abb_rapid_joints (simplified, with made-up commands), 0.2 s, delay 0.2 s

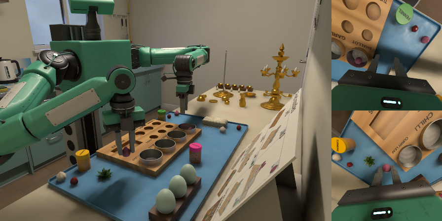R joints 50 55 -38 116 -104 115 -96, 509 -334 89, 0 0 -100, 58 81 0, 25. L joints 92 34 -91 116 -89 89 -85, 490 94 86, 0 0 -100, -22 98 0, 43. Torso joints 551. Camera 908 -772 401, -49 81 -32, 86 51 -1
T_ROB_R: MoveAbsJ [50.0,54.9,-37.8,116.1,-103.6,114.8,-96.3], v10, fine, tool0;
T_ROB_R: g_MoveTo 25.0;
T_ROB_L: MoveAbsJ [91.8,34.0,-91.2,116.0,-89.2,89.3,-85.4], v10, fine, tool0;
T_ROB_L: g_MoveTo 43.1;
Set_torso [551.2];

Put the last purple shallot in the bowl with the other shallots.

T_ROB_R: MoveAbsJ [57.0,43.5,-46.6,115.7,-104.8,116.5,-77.0], v300, fine, tool0;
T_ROB_R: g_MoveTo 19.8;
T_ROB_L: MoveAbsJ [90.7,48.6,-91.1,130.1,-90.1,89.3,-73.0], v300, fine, tool0;
